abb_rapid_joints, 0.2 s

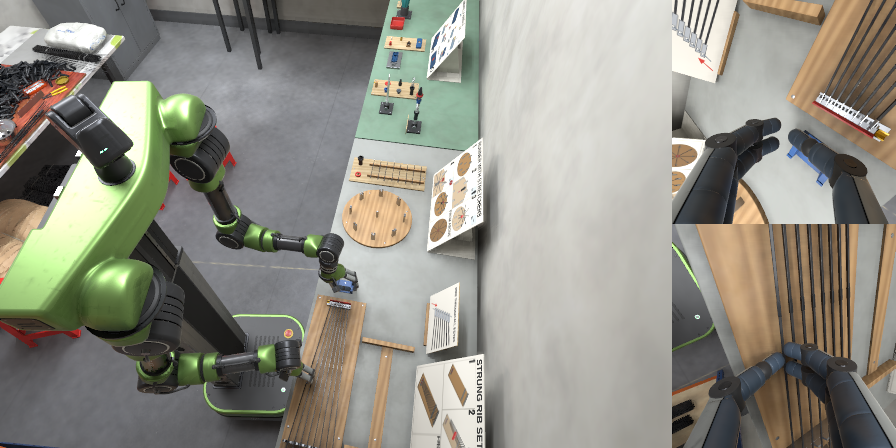R joints -10 -26 115 6 -102 25, 324 -195 841, 42 -12 -90, 87 -23 44, 0, tips 0 -8 146, 12 8 147, -12 8 147. L joints -14 -7 108 13 -104 23, 470 108 897, 55 -8 -83, -83 -20 -52, 8, tips 0 13 145, 12 -12 146, -12 -12 146. Torso joints 729. Base. Camera 474 -470 2178, -4 55 -83, 100 2 -3
T_ROB_R: MoveAbsJ [-9.6,-25.7,114.8,5.7,-101.8,25.2], vmax, fine, tool0;
T_ROB_R: g_MoveTo 0.0;
T_ROB_R: Set_thumb [0.0,-8.1,145.9];
T_ROB_R: Set_index [11.5,8.1,146.7];
T_ROB_R: Set_middle [-11.5,8.0,147.1];
T_ROB_L: MoveAbsJ [-13.9,-7.0,107.8,12.8,-104.1,23.4], vmax, fine, tool0;
T_ROB_L: g_MoveTo 8.0;
T_ROB_L: Set_thumb [0.0,13.3,145.3];
T_ROB_L: Set_index [11.5,-11.8,146.3];
T_ROB_L: Set_middle [-11.5,-11.8,146.3];
Set_torso [728.9];
Set_base [0.0,0.0,0.0];

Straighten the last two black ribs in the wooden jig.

T_ROB_R: MoveAbsJ [-9.7,-25.7,114.7,5.7,-101.8,25.3], vmax, fine, tool0;
T_ROB_R: g_MoveTo 0.2;
T_ROB_R: Set_thumb [0.0,-2.6,143.8];
T_ROB_R: Set_index [11.5,3.4,144.9];
T_ROB_R: Set_middle [-11.5,3.2,145.2];
T_ROB_L: g_MoveTo 8.8;
T_ROB_L: Set_thumb [0.0,14.0,145.8];
T_ROB_L: Set_index [11.5,-12.1,146.4];
T_ROB_L: Set_middle [-11.5,-12.1,146.4];
Set_base [0.0,-0.1,0.0];
